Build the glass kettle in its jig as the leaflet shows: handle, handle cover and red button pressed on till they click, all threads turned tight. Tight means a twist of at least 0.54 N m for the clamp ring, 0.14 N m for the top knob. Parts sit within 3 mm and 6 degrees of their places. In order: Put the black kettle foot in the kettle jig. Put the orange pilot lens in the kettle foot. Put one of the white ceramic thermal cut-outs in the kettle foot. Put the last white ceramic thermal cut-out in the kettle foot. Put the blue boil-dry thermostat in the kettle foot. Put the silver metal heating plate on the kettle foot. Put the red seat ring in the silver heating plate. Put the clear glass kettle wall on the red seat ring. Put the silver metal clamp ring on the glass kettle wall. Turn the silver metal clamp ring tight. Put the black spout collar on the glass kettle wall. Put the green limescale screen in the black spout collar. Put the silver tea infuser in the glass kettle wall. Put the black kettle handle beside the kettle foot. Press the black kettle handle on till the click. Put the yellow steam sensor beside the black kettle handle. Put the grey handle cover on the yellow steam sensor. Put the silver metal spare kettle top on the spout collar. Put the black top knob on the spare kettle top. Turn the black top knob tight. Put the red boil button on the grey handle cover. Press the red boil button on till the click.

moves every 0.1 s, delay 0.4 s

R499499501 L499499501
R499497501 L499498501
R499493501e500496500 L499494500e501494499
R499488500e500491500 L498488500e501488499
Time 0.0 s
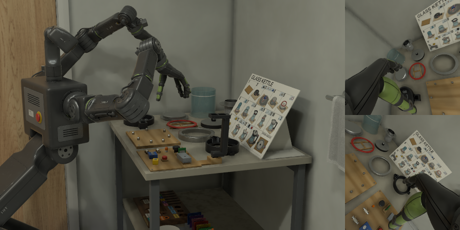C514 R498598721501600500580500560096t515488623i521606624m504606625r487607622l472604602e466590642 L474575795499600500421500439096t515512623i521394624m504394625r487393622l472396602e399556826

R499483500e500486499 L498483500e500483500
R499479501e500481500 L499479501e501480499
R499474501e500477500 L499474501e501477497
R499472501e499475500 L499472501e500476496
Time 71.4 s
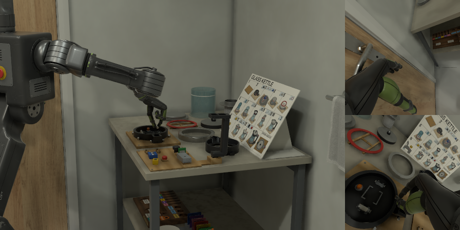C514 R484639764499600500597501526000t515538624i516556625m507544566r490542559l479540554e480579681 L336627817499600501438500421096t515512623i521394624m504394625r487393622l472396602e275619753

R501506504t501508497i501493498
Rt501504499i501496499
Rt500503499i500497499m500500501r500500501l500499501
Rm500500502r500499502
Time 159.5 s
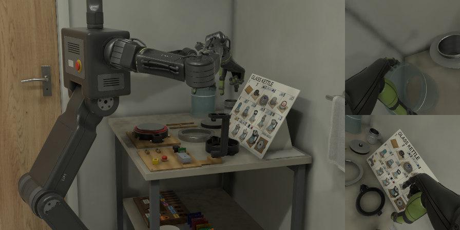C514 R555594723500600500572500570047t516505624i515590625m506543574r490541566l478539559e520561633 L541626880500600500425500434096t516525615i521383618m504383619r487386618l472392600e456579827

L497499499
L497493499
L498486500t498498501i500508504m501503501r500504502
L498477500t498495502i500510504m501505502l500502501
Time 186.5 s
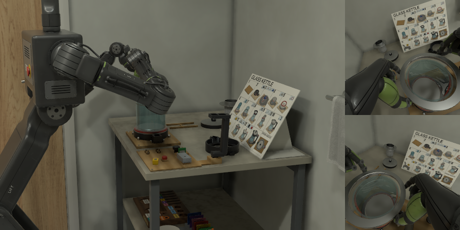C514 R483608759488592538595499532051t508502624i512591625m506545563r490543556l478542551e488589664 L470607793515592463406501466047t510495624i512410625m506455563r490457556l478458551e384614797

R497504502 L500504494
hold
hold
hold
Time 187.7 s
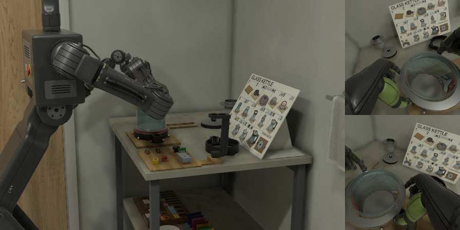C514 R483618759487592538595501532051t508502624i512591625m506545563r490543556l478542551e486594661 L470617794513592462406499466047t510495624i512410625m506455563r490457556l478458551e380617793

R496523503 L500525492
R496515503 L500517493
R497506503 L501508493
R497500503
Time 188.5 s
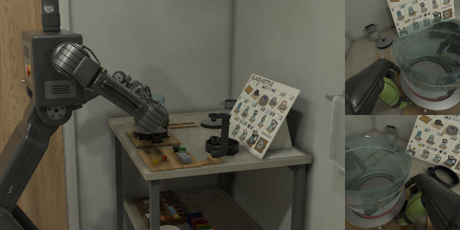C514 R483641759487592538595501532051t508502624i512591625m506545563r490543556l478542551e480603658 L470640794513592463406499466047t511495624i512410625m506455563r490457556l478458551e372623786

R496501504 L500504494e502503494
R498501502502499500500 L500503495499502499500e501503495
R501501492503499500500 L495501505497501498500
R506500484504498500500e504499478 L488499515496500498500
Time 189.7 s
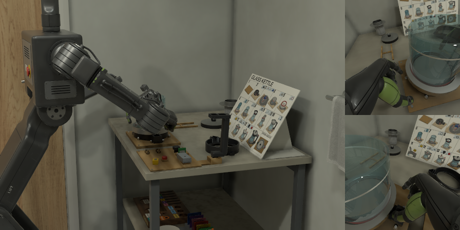C514 R492643757481588544591499541044t515506625i515588626m506543573r490540564l479539559e483602648 L459642797521587456409500458044t515494625i515411626m506458570r490461563l479461557e362624782

R502499499501499500500 L498499498500499499500
R506499500501498500500 L495499496499498499500
R513500505503495502500 L487500490497496498500
R519500512505493503500 L479500485496493498500
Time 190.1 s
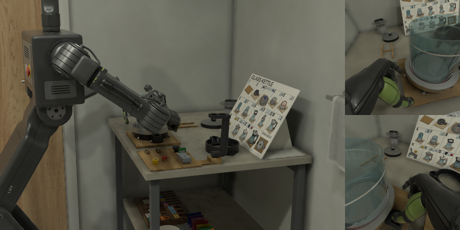C514 R494643757479587546591499542047t515504624i515589626m506544575r490540566l479539559e483601648 L458642797522587455410500457047t515496625i515411626m506456574r490460566l479461559e359624780

R522499517505492502500 L476499480496492498500
R521498520504492502500 L478499477496492498500
R516499524502492501500 L483500474498493498500
R511499523501493500500 L489499474499493499500
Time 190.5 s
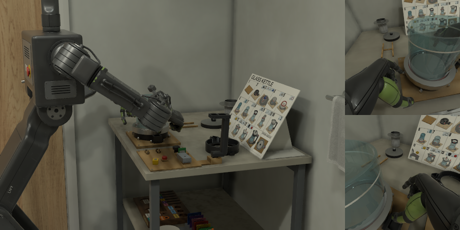C514 R498644759475585547588500547047t515504624i515589626m506544575r490540566l479539559e484600648 L454642794526585453412501453047t515496625i515411626m506456574r490460566l479461559e356625777

R500498514 L500499482
R489499500500501500500e499501499 L510499496500500500500
R481500484500506500500 L518500514500506500500e522503524
R475500474500511500500 L523500525500512500500e529499540
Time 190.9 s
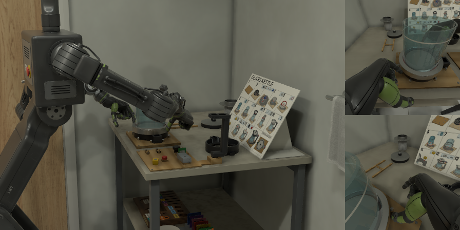C514 R505644769467582547582500558047t515504624i515589626m506544575r490540566l479539559e487594656 L446642784534582454418501443047t515496625i515411626m506456574r490460566l479461559e345626764

R469501473500513501500t504494500 L529499526500514500500i502493500
R466499478501514501500t505494500 L533499521500514500500i502493500
R465499484501515500500t506496500 L534498514500515500500i503494500
R465498488501515500500t507498501 L534498509500515500500
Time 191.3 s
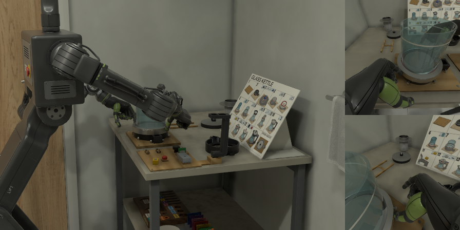C514 R501643767470582548584499555042t511509624i515589626m506544575r490540566l479539559e487594657 L450642786532582453417501445044t515496625i513416626m506456574r490460566l479461559e348627763

R466497489501514500500t507500501e481521501 L532497507500514500500i503498500
R468497489501514500500t508501501e482519503 L531497506500514500500
R468498488500515500500e479519506 L531498508500514500500i501501500
R465499489500515500500t499502500e476520509 L533498509500513499500i499503500
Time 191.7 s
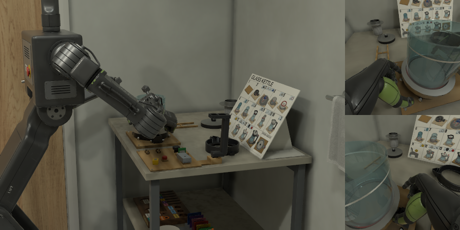C514 R488644759480582553593499537049t511502624i515589626m506544575r490540566l479539559e480605647 L463642795522582447407501463048t515496625i514409625m506456574r490460566l479461559e362625780

R462498494500514500500t497502500e474520516 L535497505500512499500
R460498500500514501500t496502500i501497500e471520523 L536498499501513500500
R458498508501513501500i502496500e468517532 L538498491501513499500t502497500
R461498512501512500500i503495500e468513534 L535499487500511499500t503497500
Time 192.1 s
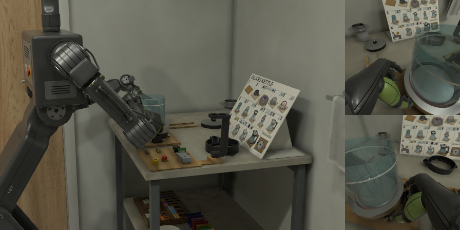C514 R475644754491582556598499517050t519502625i514592625m506544575r490540566l479539559e472614648 L477642798510582443401500483051t514498625i517408625m506456574r490460566l479461559e380620790

R472499506501507500500i504495501e478508521 L525500493500506500500t505497500
R488499496501501500500i504496501e495503500 L509500504501500500500t505498500
R514500482500493500500i501499501e518495473 L484500515501492500500t502500500
R536499476500487500500i499501500e534486456 L463500519500487500500t500501500
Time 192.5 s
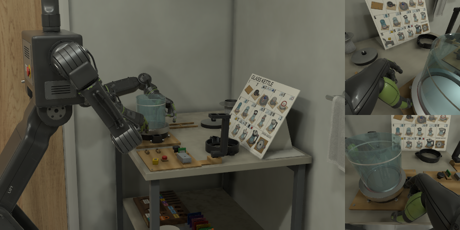C514 R459644755502582557600499497048t515504625i512591625m506544575r490540566l479539559e460622657 L493642797499582443400501503048t511496624i515410625m506456574r490460566l479461559e401612793

R548498482501484500500i499502500e539479456 L452499513500485500500t499502500
R549498494501484500500e536475468 L450499502500484500500
R547498506500484500500e532474483 L452500492500484500500t499501500
R545498513500484500500e528473493 L455500487500485500500
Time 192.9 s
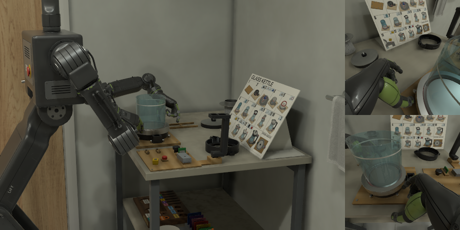C514 R459644752501582557600499500046t515504625i516587626m506544575r490540566l479539559e457623658 L492643800501582443400501500046t516494624i515410625m506456574r490460566l479461559e405610793

R544499514501484500500e526473497 L455499486500485500500e446514477
R544499513501485500500e525472501 L455499486500485500500
R543500517500485500500 L456500480499485500500
R541499524500484500500 L458499471499485500500
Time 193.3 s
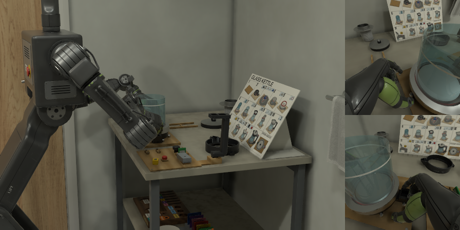C514 R479644752487582555597499524047t515505625i515589626m506544575r490540566l479539559e473613644 L472643801515582445403501476047t515496624i515410625m506456574r490460566l479461559e379619791

R533499535500484500500 L465500460500486501500e459506449
R523499539501486499500 L476500458500487501500e472506447
R506499526501492499500 L493499473500492500500
R490500505500499499500 L508499493500499500500
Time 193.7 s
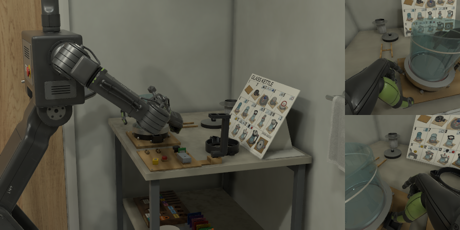C514 R498644759474582551589500545047t515505625i515589626m506544575r490540566l479539559e483601645 L453642794527582449411501454047t515496624i515410625m506456574r490460566l479461559e356624779

R480501485499505500500 L518499513500507500500
R474502474499511500500 L523499524499512500500
R468502473500513500500t504494500e487526472 L529499526499514500500i502495500
R465501478501514500500t504494500e484526480 L533499521500515500500i502494500
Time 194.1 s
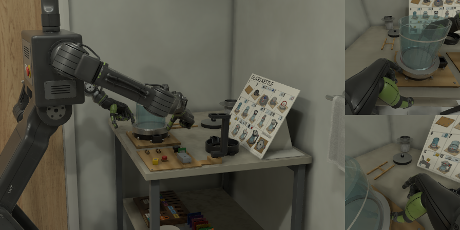C514 R505643771467582547581499559046t514505625i515589626m506544575r490540566l479539559e488591660 L446642782535582455420501441047t515496624i515411625m506456574r490460566l479461559e343626760

R464500485500514501500t505495500 L535499514500515500500i503495500
R464500489500515501500t506497500 L534498509500515500500
R465499490500515500500t507499500 L533498506500514500500
R467499489501514500500 L532498505500514499500i503500501
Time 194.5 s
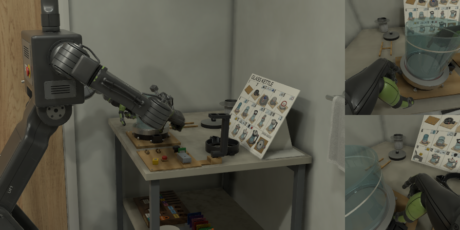C514 R495643761474582551589499547046t511505625i515589626m506544575r490540566l479539559e485598650 L456643792527582450412501453047t515496624i513412625m506456574r490460566l479461559e353625774

R466499488500514500500t503501500e480520505 L531497508500514499500
R464499489500514500500t498502500i500499500e479519510 L532497509500514500500i499502500
R461498494500514500500t497502500e475520518 L535498505501513500500i498502500
R459499501500514501500t497502500e471520525 L537498499501513499500t502497500
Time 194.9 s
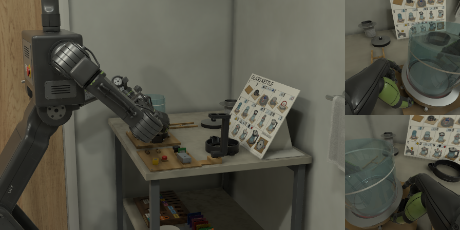C514 R482644757485582555596499527050t517501624i515589626m506544575r490540566l479539559e477609647 L470643796516582445404500473049t515496624i516408625m506456574r490460566l479461559e370622786

R458499509500514501500i501497500e468517534 L538498491500513499500t502496501i499501500
R461499514501512500500e468513536 L535498487500511500500t503495501
R475499511501507500500 L520499489500506500500t505495501
Ri503497501 Lt506497500
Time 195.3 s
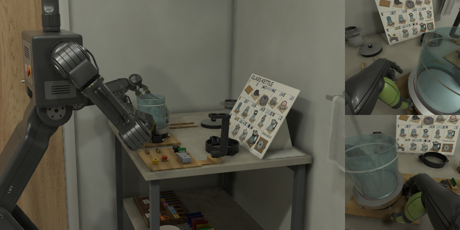C514 R468644753497582557600499508049t516503624i514591625m506544575r490540566l479539559e468617651 L484643799504582443400500493050t513498624i515410626m506456574r490460566l479461559e389616793

Lt506500500
Ri503499501 L499499498t506501500
Ri503500500 L499499498t506503500
Ri503501500 L499499498t506504500
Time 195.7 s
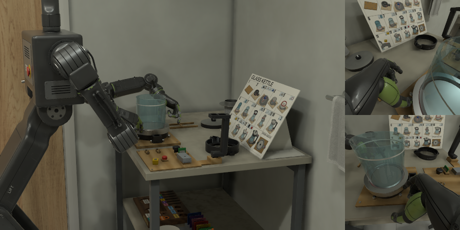C514 R456644757505582557600499493047t515504624i513588625m506544575r490540566l479539559e456623663 L496642795496582443400501507045t512493625i515411626m506456574r490460566l479461559e407609793

R495499498i503502500 L503500501t506504500
R491499495 L506501505t507505500
R507499486500494500500i502502500 L491500513500494500500t505504500
R530499477500488500500i499501500e531489460 L469500520501488500500t499501500
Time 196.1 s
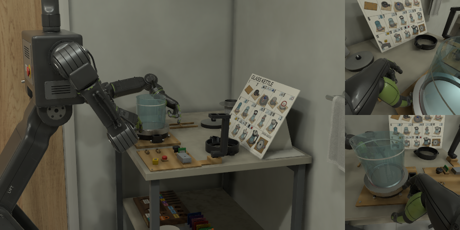C514 R456644757505582557600499493046t515504624i515587625m506544575r490540566l479539559e456623663 L496643795497582443400501507043t513492624i515411626m506456574r490460566l479461559e407609793

R545499480501485500500i498501500e540479456 L454500516501485500500t496500500
R549499491501484500500e538474465 L450499504500484500500t495499500
R549498503500484499500e533473479 L451499494500484500500
R545498511500485499500e528474491 L454500488500485500500e442518484
